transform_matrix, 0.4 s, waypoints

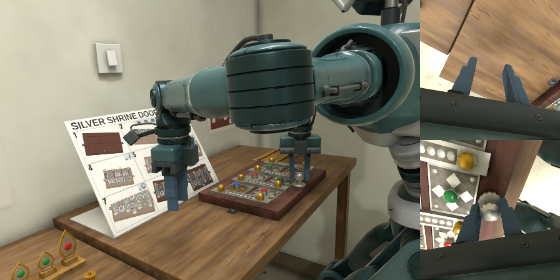R 237 -2 57, 0 -1 -100, -89 -45 1, 29. L 331 410 113, 0 0 -100, 34 -94 0, 40. Base. Camera -88 835 359, 60 -77 -21, -80 -60 -5
right matrix: 0.451 -0.892 -0.001 0.237 -0.892 -0.451 -0.010 -0.002 0.009 0.006 -1.000 0.057; gripper: 0.029
left matrix: 0.939 0.344 0.000 0.331 0.344 -0.939 -0.001 0.410 -0.001 0.001 -1.000 0.113; gripper: 0.040
base: 0.000 0.000 0.000

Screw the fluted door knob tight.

right matrix: -0.367 -0.930 -0.001 0.236 -0.930 0.367 0.004 0.000 -0.003 0.002 -1.000 0.058; gripper: 0.000
left matrix: 0.939 0.344 0.000 0.330 0.344 -0.939 -0.002 0.410 -0.001 0.001 -1.000 0.113
